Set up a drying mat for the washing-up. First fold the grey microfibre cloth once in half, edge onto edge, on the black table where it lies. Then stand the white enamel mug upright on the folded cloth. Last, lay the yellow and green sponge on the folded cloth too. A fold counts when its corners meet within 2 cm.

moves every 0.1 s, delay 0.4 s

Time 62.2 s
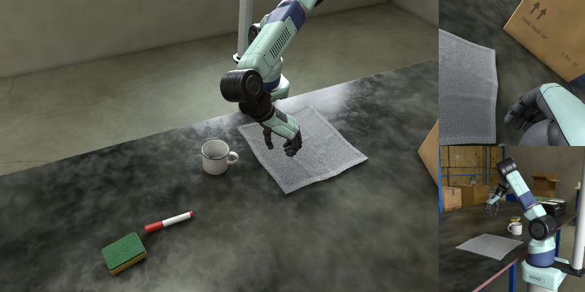C546 R542662402500600500600500510028t515525624i521568625m504569625r488570622l472572609e562581472

R503507492500491500500
hold
hold
hold
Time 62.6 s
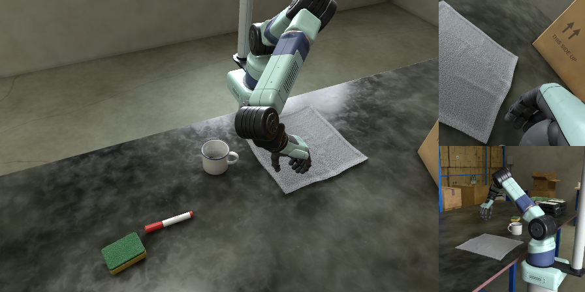C546 R546670394500600500591500542030t515524624i521569626m504569625r488570622l472572609e560593462

R502504502
R504511505
R508521509
R510530513
R511535514
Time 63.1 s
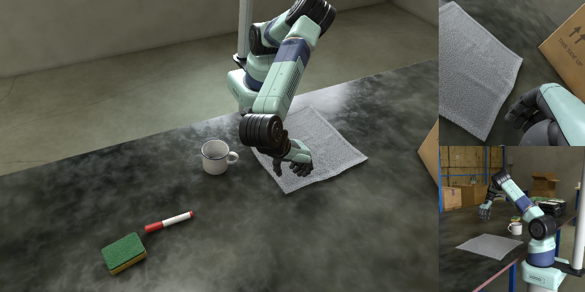C546 R546670393500600500589500545030t515524624i521569626m504569625r488570622l472572609e560594460

R510535513e512505499
R507530508499501500500e510507497
R504526505
R501520502
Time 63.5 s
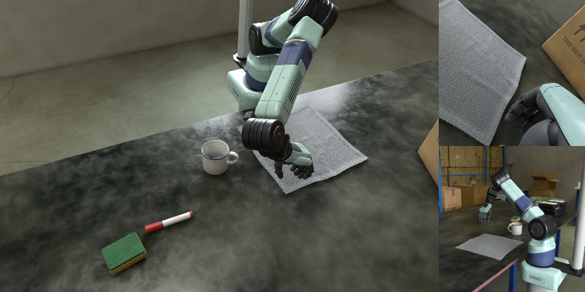C546 R549679397500600500590500545030t515524624i521569626m504569625r488570622l472572609e563594461

R501516501
R500509500
hold
hold
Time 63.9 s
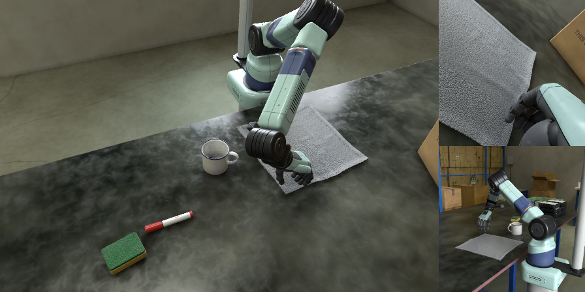C546 R552691400500600500590500544030t515524624i521569626m504569625r488570622l472572609e566597460

hold
R500501500
R500503500
R499506500501499500500
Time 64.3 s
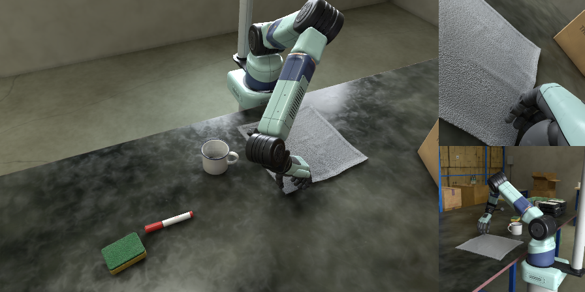C546 R552694400500600500590500544030t515524624i521569626m504569625r488570622l472572609e566598459

R499507500
R500507500
R500506501
R500500500
Rm500501501
hold
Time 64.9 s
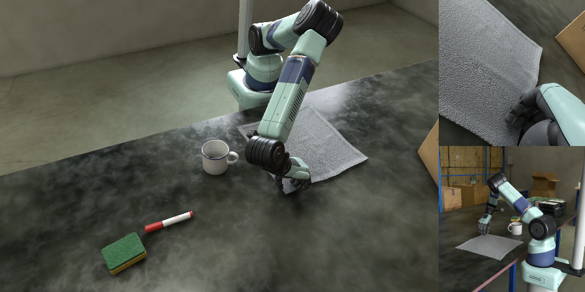C546 R552696400500600500590500545030t515524624i521569625m504569625r488570622l472572609e565599458

Rm500501501
hold
hold
R501501501t500504500i500495500m500496500r500495500l500495500
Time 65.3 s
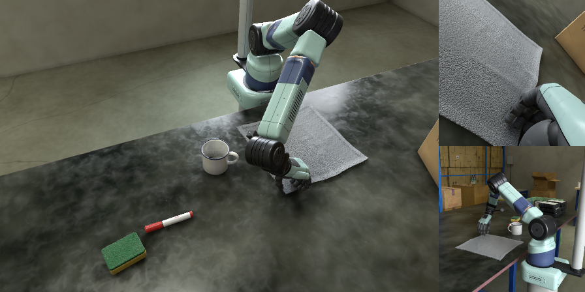C546 R552696400500600500590500545030t515524624i521569625m504569625r488570622l472572609e565599458

R502501502m500495500
R503501502i500495500m500495500r500494500l500495500
R503501502t500504500i500494500m500495500r500494500l500495500
R504500501i500495500m500495500r500494500l500495500
R504500501t500503500i500495500m500496500r500494500l500495500
R503501501t500503500i500494500m500496500r500494500l500495500
R503501502t500504500i500495500m500496500r500494500l500495500
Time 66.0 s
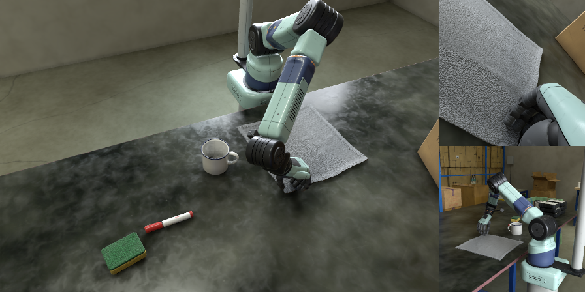C546 R552696400500600500590500545021t515528624i521564625m504564625r488564622l472567609e566598459

R503501502t500504500i500494499m500496500r500494500l500495500
R503501502t500504500i500494499m500496500r500494500l500495500
R502501501t500504500i500495500m500496500r500494500l500495500
R501500501t500505500i500496500m500496501r500495499l501494500
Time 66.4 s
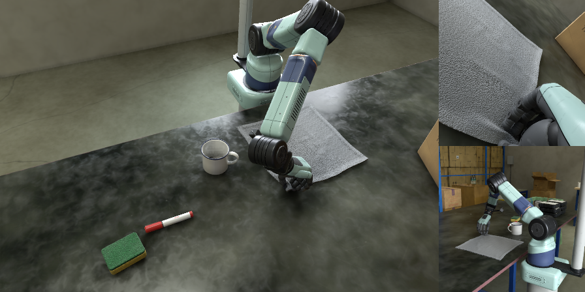C546 R554696401500600500590500544012t515531624i521558626m504558625r488557622l472560609e567598459

R501497500t500506500i500495500m500496501l501494500
R501493501t499508499i500495498m500495500
R502488501t499506499i500496499r500499500
R503486502t500514496i499494498m500496498
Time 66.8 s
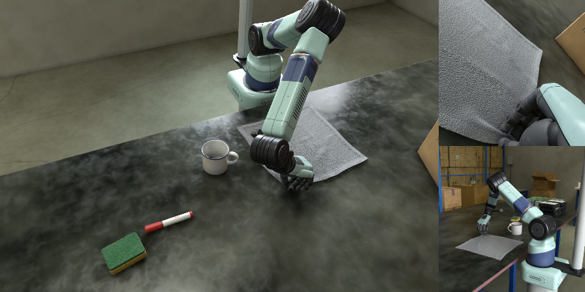C546 R555696401500600500590500545004t515534625i521552626m504553625r487550622l472554609e567597460

R503490501t501522493i499491497m500495498
Rt502527490i498487495m501494497
hold
hold
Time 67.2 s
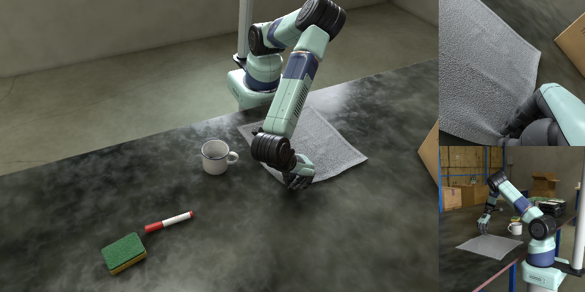C546 R555692402500600500590500545001t515534626i521550625m504549626r487547621l473549609e567595461

Rm500495497
hold
R501498501499500501500
R505494503498500502500
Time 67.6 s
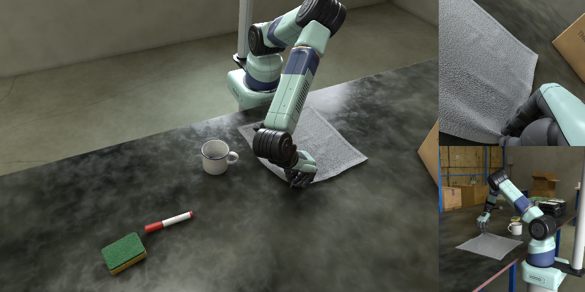C546 R556691402500600500590500545000t515536626i518550625m505548625r487547621l473549609e567594462

R510487506497500505500e515487515
R517477510495500509500e525478528
R524470514494500514500
R530467518493500515500
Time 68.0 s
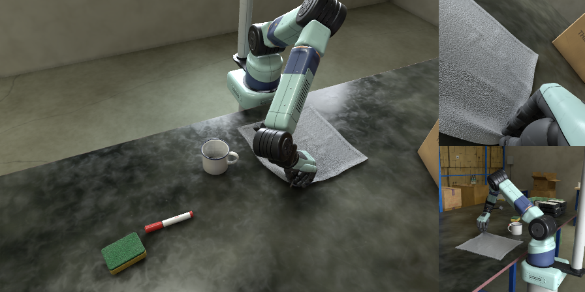C546 R556690402499600499590501544000t514536626i518550625m504548625r487547621l473549609e568593463

R533468520492500516500
R535470521492500515500
R538473522493500515500e526479551
R539477522493500514500e525485548
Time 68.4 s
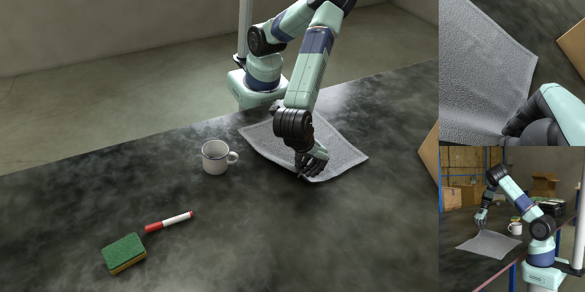C546 R564680407484598492588518544000t514536626i518550625m504548625r487547621l473549609e578584476

R542481521493500515500
R544486520493500515500
R545492519493500515500
R543500517493500514500e527506532
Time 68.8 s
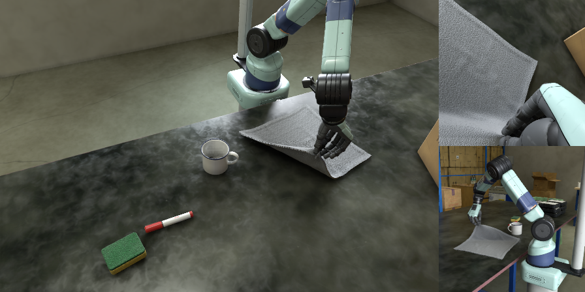C546 R577669415465592482582539541000t514536626i518550625m504548625r487547621l473549609e588575496

R539506515494500513500e529511525
R530508511496500510500
R520506506497500507500
R510504503
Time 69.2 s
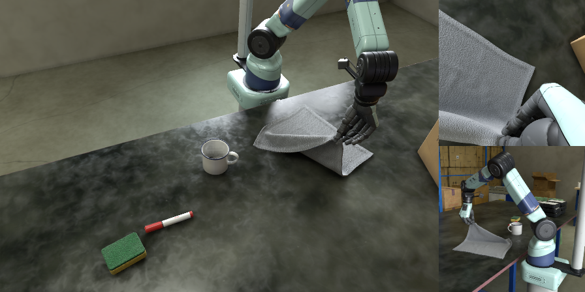C546 R593665422448581474573558536000t514536626i518550625m504548625r487547621l473549609e596574511

R504502501499500501500
hold
hold
hold
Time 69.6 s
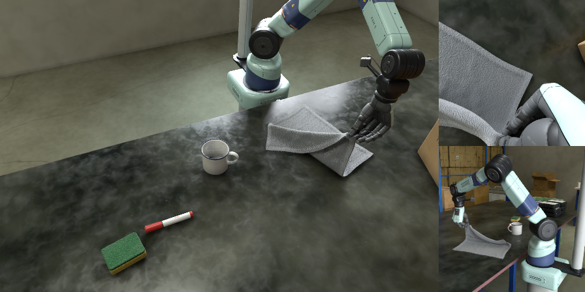C546 R602667425440574470566567533000t514536626i518550625m504548625r487547621l473549609e603577516

R503500501500498500500
R508501504500496500500
R516502507500492500500
R521505509500489500500
R524510509500491501500e507504508
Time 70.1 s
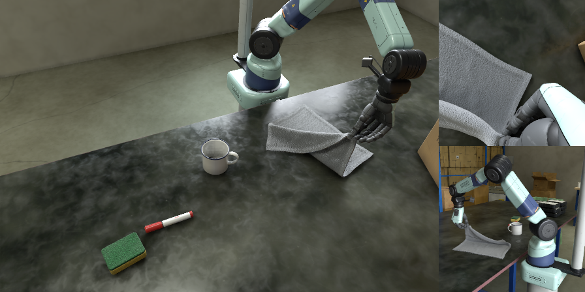C546 R602668425440574469566567533000t514536626i518550625m504548625r487547621l473549609e603577516

R523514509500495501500e512508507
R519515507
R513512505
R508507503499500500500
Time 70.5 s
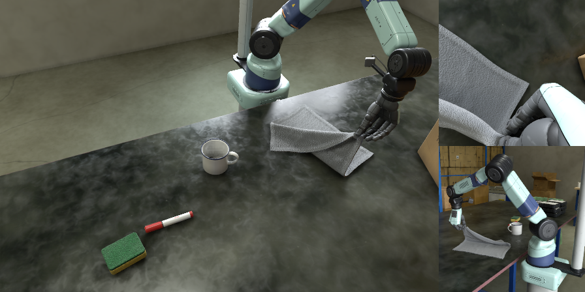C546 R609669428444574463562567540000t514536626i518550625m504548625r487547621l473549609e604577519

hold
hold
hold
R503505502
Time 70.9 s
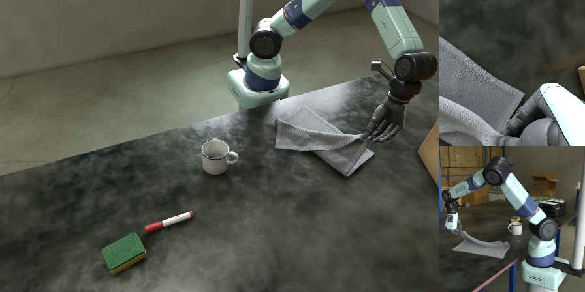C546 R615674430444573462561568541000t514536626i518550625m504548625r487547621l473549609e608580520

R507511503500499500500
R511519506501498500500
R513523506
R512524505502499497500
R509523504504499495500e504506491
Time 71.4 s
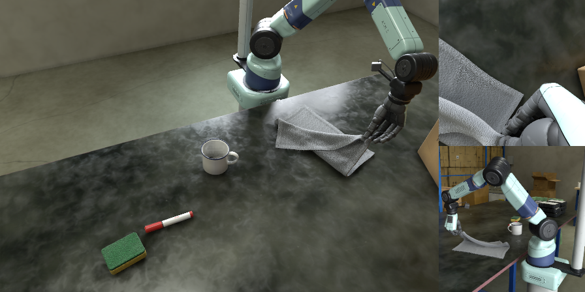C546 R616675430444573461561568541000t514536626i518550625m504548625r487547621l473549609e608580520

R506521502506500492500
R504521502507500490500
R502517500506500491500
R502513501504500493500
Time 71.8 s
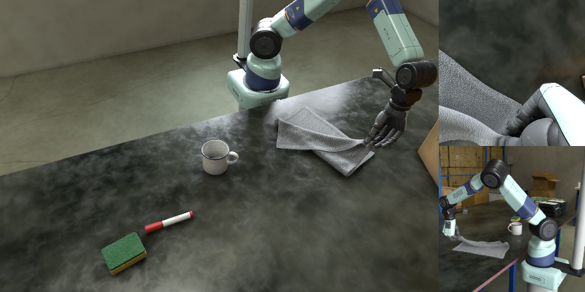C546 R620684433446575462561566543000t515536626i518550625m504548625r487547621l473549609e611583518

R501507501502500496500
R500503500
hold
hold
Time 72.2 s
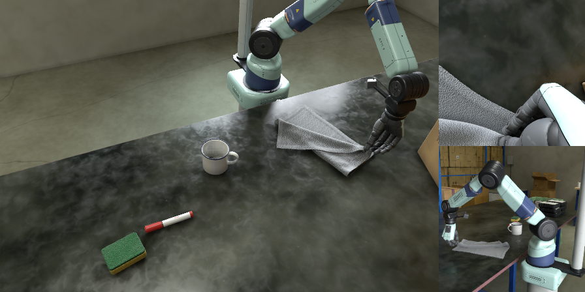C546 R622691433455583468568555548000t515536626i518550625m504548625r487547621l473549609e609584512

hold
R500499500502500498500t503522492i502489496m500498498r500502501l499502500
R499499500504500495500t501509496i502500499m500507500r499510501l497510501
R498499499507500491500t500494498i502515500m500516501r499515501l498517501
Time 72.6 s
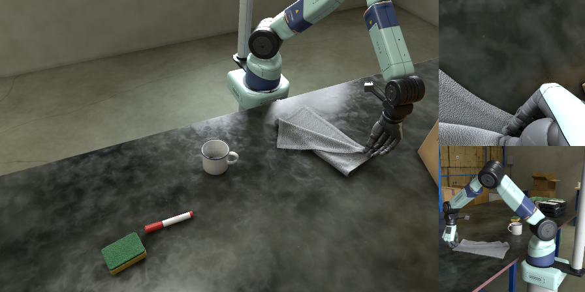C546 R622693433457585469569553549000t514536626i518550625m504548625r487547621l473549609e609583511

R498499499509500488500t499488499i500520501m500520502r500517500l500519500
R496496497511500485500t500486499i500518499m500515500r501510499l502511499e482496476
R495495496512500483500t500491500r501508499l501506499
R492497494512500482500i500503499r500506500l501504499
R490500493512500483500t500500501
